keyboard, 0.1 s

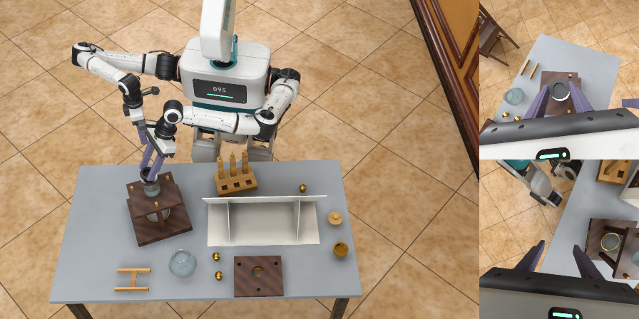R -406 1438 1261, 0 100 0, 26 0 -97, 74. L -346 1355 1016, -43 86 -25, -51 0 86, 50. Base. Camera 1655, -2 79 62, 100 2 0

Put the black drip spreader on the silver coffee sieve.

L> f1 x10
